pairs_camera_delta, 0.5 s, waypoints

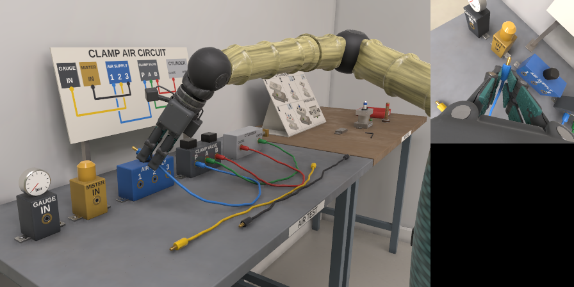R -139 27 839, -55 75 36, 19 -31 93, 15. Camera 377, 0 -97 -25

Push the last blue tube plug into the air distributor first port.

position x=+14 y=+49 z=+63 rotation rx=-7.6 ry=+24.9 rz=-1.6 grip=-14
